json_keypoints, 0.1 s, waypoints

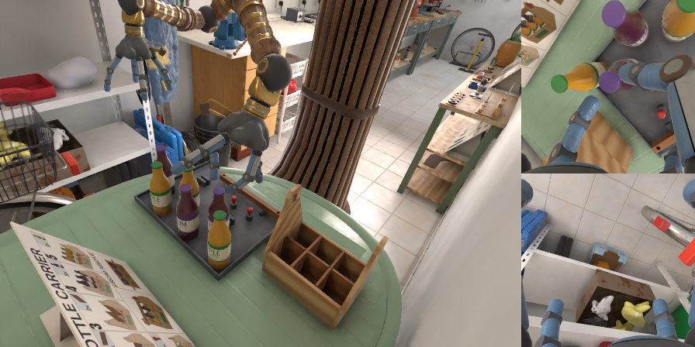R 695 -332 942, 8 6 -100, 98 -21 7, 195, tips 0 -110 179, 109 0 179, 0 109 179, -109 0 179. L 724 294 929, 49 4 -87, 8 -100 0, 41, tips 0 31 179, 146 0 158, 0 -30 178, -143 0 160. Base. Camera 1031 762 1384, -54 -59 -60, -78 62 10
{"right": {"points": [685.1, -338.8, 1061.3, 589.5, -309.6, 934.8, 799.7, -354.6, 948.9], "thumb": [0.0, -109.6, 178.9], "index": [109.4, 0.0, 179.0], "middle": [0.0, 109.4, 179.0], "ring": [-109.4, 0.0, 179.0]}, "left": {"points": [664.7, 289.1, 1033.3, 726.3, 263.4, 928.9, 721.5, 324.5, 929.1], "thumb": [0.0, 30.8, 178.6], "index": [145.7, 0.1, 157.7], "middle": [-0.3, -30.0, 178.5], "ring": [-143.3, 0.2, 160.0]}, "base": [0.0, 0.0, 0.000]}

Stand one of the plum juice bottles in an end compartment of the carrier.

{"right": {"points": [685.4, -338.5, 1060.9, 589.9, -309.5, 934.3, 800.1, -354.5, 948.7]}, "left": {"points": [668.7, 290.4, 1025.5, 730.2, 264.7, 921.1, 725.5, 325.8, 921.3], "thumb": [0.0, 31.0, 178.6], "index": [144.8, 0.1, 158.3], "middle": [-0.3, -30.3, 178.5], "ring": [-147.2, 0.2, 157.0]}, "base": [-0.4, 0.0, 0.000]}
